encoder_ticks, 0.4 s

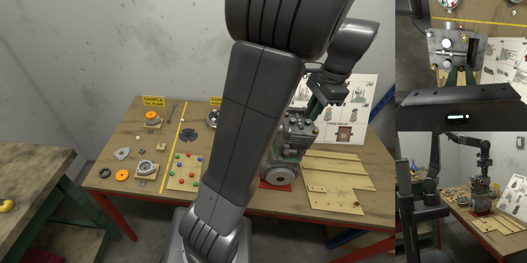R joints 29 19 83 0 78 51, 407 -268 1132, 0 0 -100, 98 18 0, 17. Torso joints 474. Base. Head 9 46. Camera -89 11 1517, 69 11 -72, 15 -99 0
2378,2261,2993,2046,2938,2624,17,474,0,0,2048,2146,2570

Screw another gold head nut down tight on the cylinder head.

2379,2261,2994,2047,2938,2662,0,474,0,0,2048,2145,2568
